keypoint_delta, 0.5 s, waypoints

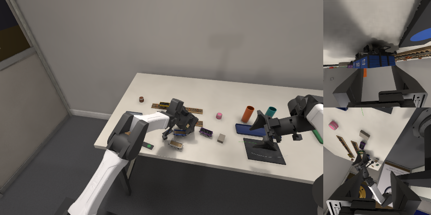R 377 529 414, -69 67 28, -13 26 -96, 75. L 150 687 617, 71 55 44, -53 0 85, 75. Camera 714, 0 66 75, 100 0 0

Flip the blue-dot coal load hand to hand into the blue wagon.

R500500499501502500498499500 L500457500503499497498499505
